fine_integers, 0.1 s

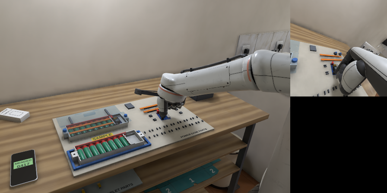R 575 85 863, 25 -6 -97, 88 -41 26, 0, tips 30 63 114, 24 68 177, 9 62 105, -14 57 94, -32 55 85. Base. Camera -213 385 1360, 86 -23 -45, -24 -97 4
57483,8509,86281,24709,15927,2709,0,2970,6299,11370,2439,6798,17687,873,6201,10543,-1424,5712,9389,-3165,5550,8465,0,0,0

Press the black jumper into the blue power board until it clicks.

57444,8480,85744,24701,15927,2727,0,2968,6308,11354,2409,6771,17674,867,6193,10592,-1421,5662,9430,-3164,5551,8455,-8,-7,2
